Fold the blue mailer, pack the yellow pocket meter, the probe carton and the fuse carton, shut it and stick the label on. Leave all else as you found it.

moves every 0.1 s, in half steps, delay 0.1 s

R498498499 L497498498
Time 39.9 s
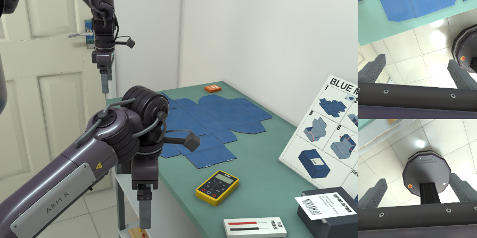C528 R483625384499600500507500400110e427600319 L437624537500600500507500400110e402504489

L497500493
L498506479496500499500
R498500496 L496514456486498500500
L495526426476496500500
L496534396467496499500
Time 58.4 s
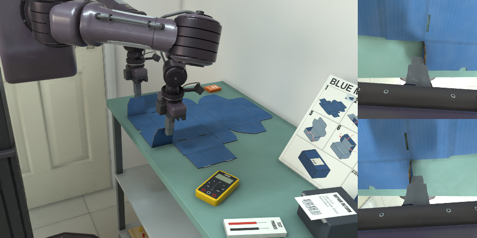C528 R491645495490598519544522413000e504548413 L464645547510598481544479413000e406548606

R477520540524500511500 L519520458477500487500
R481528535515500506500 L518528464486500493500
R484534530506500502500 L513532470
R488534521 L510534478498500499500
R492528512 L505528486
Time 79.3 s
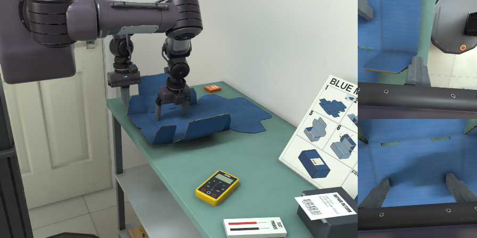C528 R494656544491598519589500546100e499548467 L453645543506599487411500455000e409543605

L531470514
L536474515
L539478517
L539482517
L542488517
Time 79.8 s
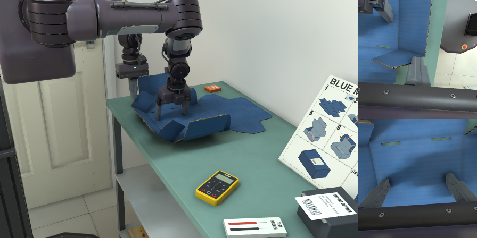C528 R494656544491598519589500545100e499548467 L462638548506599487411499455000e410540604

L543494515
L543498515
L543504515
L541510514
L532510510
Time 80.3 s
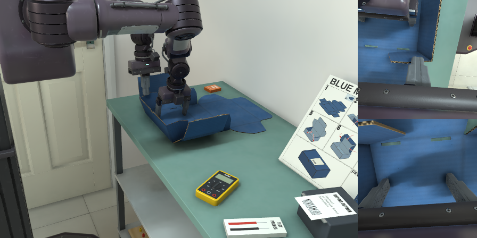C528 R494656544491598519589500545100e499548467 L473637551507599487411500455000e415540602

L497502498e505492496
L462492484e487488505
L444492479e476498510
L446494480
L468476493501498498500
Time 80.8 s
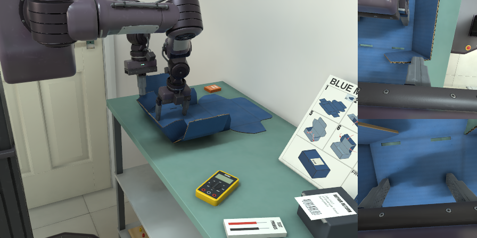C528 R494656544491598519589500545100e499548467 L464636548507599487411500454000e411538604

L499456509502498497500
L538452529503500495500
L570460543503500495500
L587472550503500495500
L593482552503500495500e538486480
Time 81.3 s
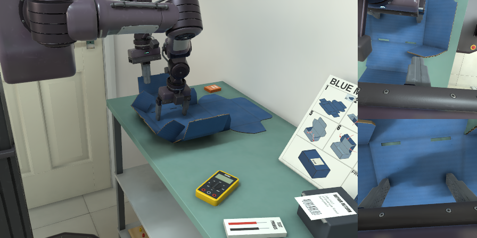C528 R494656544491598519589500545100e499548467 L479625559512599490412506454000e410534603

L595490553e546490476
L596496551502498497500e550498473
L594506547503498495500e556504468
L594516547503500495500
L592524546503500495500
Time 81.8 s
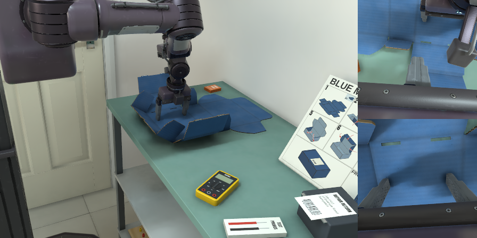C528 R494656544491598519589500545100e499548467 L506627573515599492412510453000e425533595

L590534542503498492500
L583550535503498492500
L570568526505500493500
L545586509505500493500
L521592495505498493500
